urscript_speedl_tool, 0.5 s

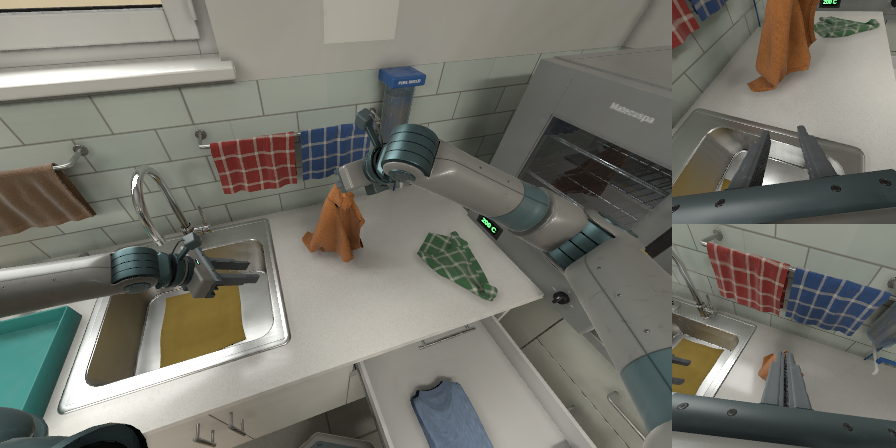R 16 376 518, -37 67 65, 87 -1 50, 3. L -234 585 401, 53 71 46, 66 0 -75, 44. Base. Head 8 45. Camera 1629, 0 71 71, 100 0 0

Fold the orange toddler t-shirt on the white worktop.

speedl(in_tool([0.036, 0.018, -0.063, -0.06, 0.19, -0.61]), a=5) # right
rq_move(244) # right
speedl(in_tool([0.000, 0.000, 0.000, 0.00, 0.00, 0.00]), a=5) # left
rq_move(167) # left
set_base([0.000, 0.000, 0.000])
set_head([0.00, 0.00])
